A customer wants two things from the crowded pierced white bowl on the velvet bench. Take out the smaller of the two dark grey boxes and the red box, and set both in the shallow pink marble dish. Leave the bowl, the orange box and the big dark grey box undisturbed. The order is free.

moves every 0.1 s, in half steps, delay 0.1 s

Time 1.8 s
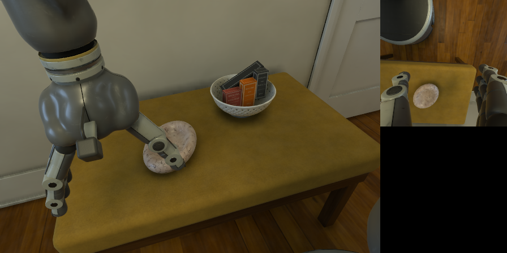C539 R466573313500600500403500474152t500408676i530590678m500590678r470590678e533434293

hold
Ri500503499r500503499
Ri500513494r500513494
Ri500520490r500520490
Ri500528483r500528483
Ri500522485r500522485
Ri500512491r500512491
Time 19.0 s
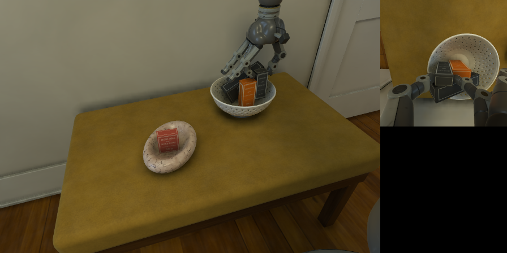C539 R553598438500600500403500474039t500468676i530623659m500530678r470620661e572475358

Rt500516494i500493505m500474490r500494505
Rt500516495i500494504m500475491r500495504
Ri500495503r500496502
Rt500515496i500492505m500476492r500497502
Ri500492505r500498501
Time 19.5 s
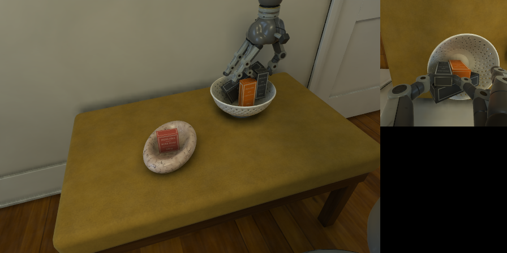C539 R553598438500600500403500474036t500469675i530610668m500528678r470610669e571475358

R500498500i500492505
R502488499i500494503m500477492
R503474498
R504458499
R503444500t500514496i500497501
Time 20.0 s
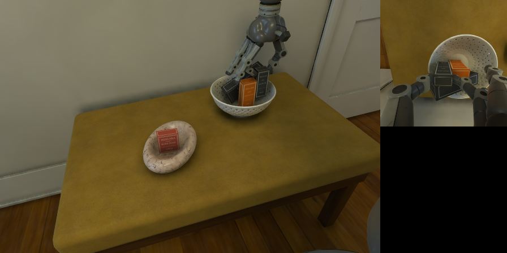C539 R553595438500600500403500474036t500469675i530600674m500528678r470603673e572471357

R502424499i500496502
R495408497
R476408486
R455420474
R430452463499502498500
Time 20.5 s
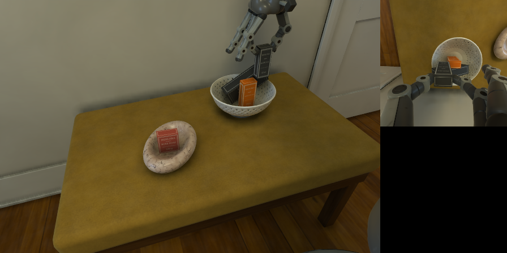C539 R551575437499600500403499474036t500468675i530596676m500528678r470603673e572461351

R415486452
R407508449500502500500
R407514449500504500500
R408514447
R407516449501502502500
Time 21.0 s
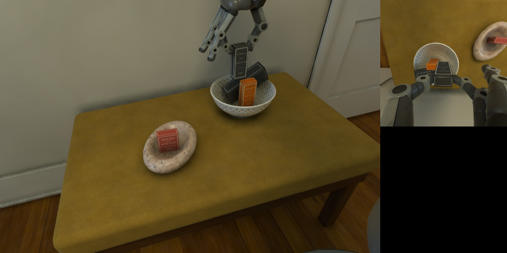C539 R526571423500600500403500477036t500468675i530596676m500528678r470603673e559454343

R408516447501502502500
R408516447500502500500
R407516449500502500500
R407518449501502502500
R409522449501502502500
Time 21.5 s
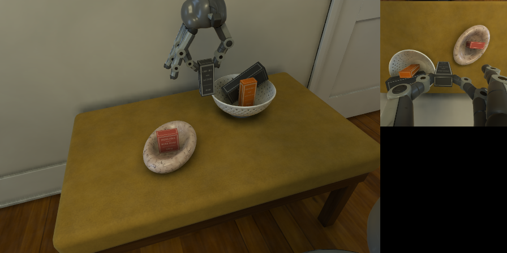C539 R502575410500600501402500479036t500468675i530596676m500528678r470603673e549454339

R412524449501502502500e444514480
R420526456501502502500e447518481
R432528462500502500500e457520488
R455526474500502500500e471518495
R473522485e483512498
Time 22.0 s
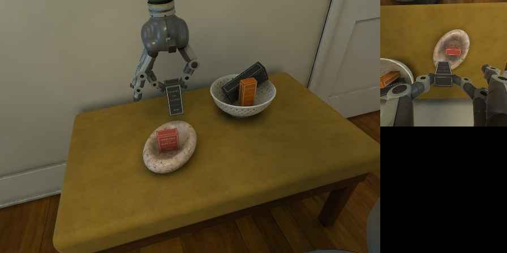C539 R478583396500600502402500481036t500468675i530596676m500528678r470603673e533460334

R489512493e494506499
hold
hold
hold
R500500500
